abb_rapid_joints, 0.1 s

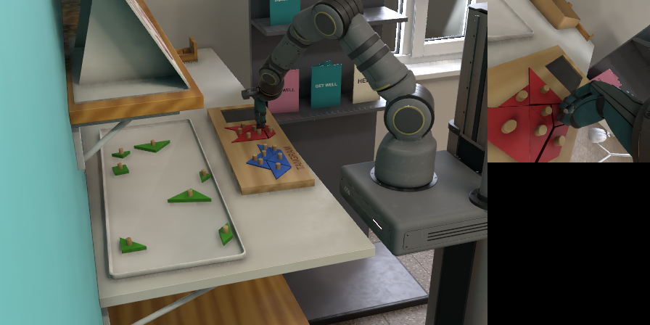R joints 30 33 -35 108 -16 15 53, 260 -448 37, 0 0 -100, -8 -100 0, 8, tips 13 29 105, 21 49 106, 6 51 105. Torso joints 510. Base. Camera 740 1153 736, -23 -87 -44, -96 27 -3
MoveAbsJ [30.4,33.2,-34.9,107.7,-15.7,14.7,53.2], vmax, fine, tool0;
g_MoveTo 7.9;
Set_thumb [12.6,29.3,105.0];
Set_index [20.7,48.6,105.7];
Set_middle [5.6,50.9,105.4];
Set_torso [510.1];
Set_base [0.0,0.0,0.0];

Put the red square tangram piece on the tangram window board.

MoveAbsJ [30.1,32.9,-35.1,107.8,-15.8,15.0,53.2], vmax, fine, tool0;
g_MoveTo 12.6;
Set_thumb [12.6,26.3,105.0];
Set_index [20.7,51.6,105.7];
Set_middle [5.6,53.9,105.4];
Set_base [0.0,0.3,0.0];
